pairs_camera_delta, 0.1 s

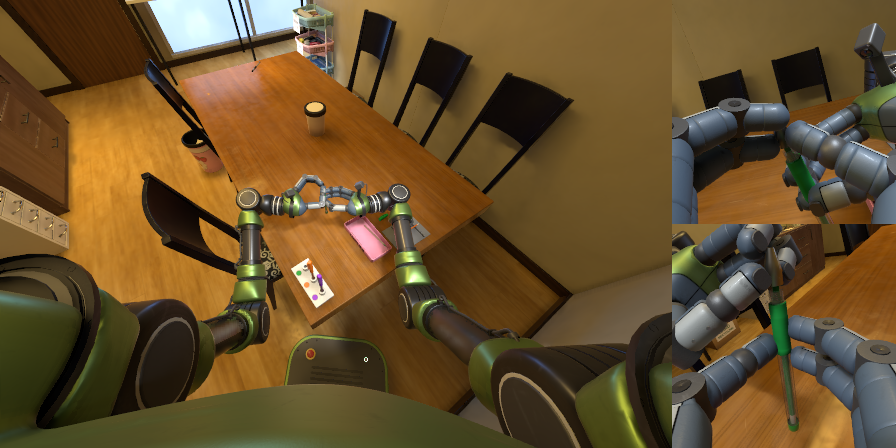R -33 -93 760, -93 -25 27, 37 -69 62, 5, tips 0 -12 145, 12 10 146, -12 10 146. L -39 -128 722, 83 -54 16, 56 82 -11, 0, tips 0 9 129, 12 -6 130, -12 -9 131. Base. Camera 741, 0 -54 -84

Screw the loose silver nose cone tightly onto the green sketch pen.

R: position x=+0 y=+0 z=+0 rotation rx=+0.0 ry=+0.0 rz=+0.0 grip=-5 thumb thumb_x=+0 thumb_y=+14 thumb_z=-6 index index_x=+0 index_y=-15 index_z=-7 middle middle_x=+0 middle_y=-12 middle_z=-5 | L: position x=+1 y=+3 z=+4 rotation rx=-0.1 ry=+0.0 rz=+0.0 grip=+1 thumb thumb_x=+0 thumb_y=-1 thumb_z=-2 index index_x=+0 index_y=+0 index_z=+0 middle middle_x=+0 middle_y=+3 middle_z=-2 | base forward=+0 left=+0 turn_left=+0.0
